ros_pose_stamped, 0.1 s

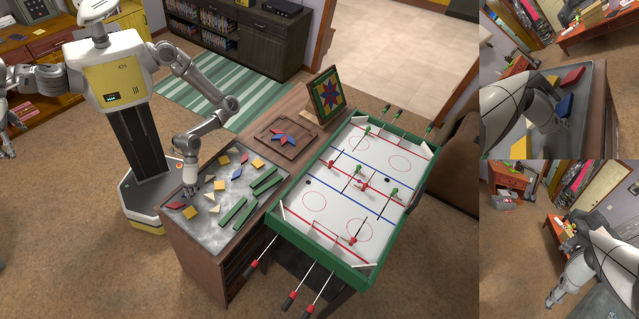R 376 -369 436, -1 0 -100, 91 -42 0, 104, tips 9 -10 133, 25 112 135, 7 113 135, -11 113 131. L 549 115 27, 1 0 -100, -89 45 -1, 26, tips 14 -21 134, 17 -80 135, 7 -47 80, -11 -44 72. Base. Camera 1293 -21 1129, -56 30 -77, 46 89 0
right_pose: {position: {x: 0.3757, y: -0.3688, z: 0.4365}, orientation: {x: -0.843, y: -0.538, z: 0.002, w: 0.001}}
right_gripper: {position: 0.1037}
right_thumb: {thumb_x: 0.0088, thumb_y: -0.0100, thumb_z: 0.1331}
right_index: {index_x: 0.0249, index_y: 0.1123, index_z: 0.1349}
right_middle: {middle_x: 0.0065, middle_y: 0.1127, middle_z: 0.1353}
right_ring: {ring_x: -0.0114, ring_y: 0.1131, ring_z: 0.1313}
left_pose: {position: {x: 0.5490, y: 0.1153, z: 0.0272}, orientation: {x: -0.524, y: 0.852, z: -0.005, w: 0.004}}
left_gripper: {position: 0.0262}
left_thumb: {thumb_x: 0.0138, thumb_y: -0.0214, thumb_z: 0.1340}
left_index: {index_x: 0.0166, index_y: -0.0803, index_z: 0.1349}
left_middle: {middle_x: 0.0071, middle_y: -0.0473, middle_z: 0.0804}
left_ring: {ring_x: -0.0107, ring_y: -0.0436, ring_z: 0.0716}
base: {forward: 0.0000, left: 0.0000, turn_left: 0.000}

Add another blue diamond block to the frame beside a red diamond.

right_pose: {position: {x: 0.3757, y: -0.3691, z: 0.4364}, orientation: {x: -0.843, y: -0.538, z: 0.002, w: 0.002}}
left_pose: {position: {x: 0.5489, y: 0.1152, z: 0.0245}, orientation: {x: -0.524, y: 0.852, z: -0.005, w: 0.004}}
left_gripper: {position: 0.0263}
left_thumb: {thumb_x: 0.0141, thumb_y: -0.0211, thumb_z: 0.1340}
left_index: {index_x: 0.0166, index_y: -0.0803, index_z: 0.1348}
left_middle: {middle_x: 0.0071, middle_y: -0.0474, middle_z: 0.0797}
left_ring: {ring_x: -0.0108, ring_y: -0.0438, ring_z: 0.0708}
base: {forward: 0.0000, left: -0.0001, turn_left: 0.000}
